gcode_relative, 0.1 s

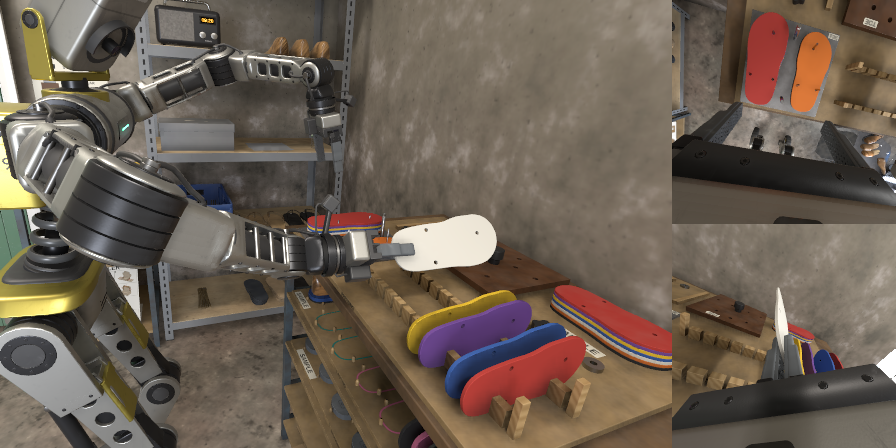R 575 -312 167, 100 1 -3, 3 -78 63, 3. L 550 69 241, 21 1 -98, 7 -100 0, 110. Base. Camera 249 -863 439, 31 88 -35, 95 -31 7

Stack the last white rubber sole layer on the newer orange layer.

T1 G91 G1 X-1.1 Y22.7 Z-0.6 A-3.0 B0.3 C-0.4 S0.1
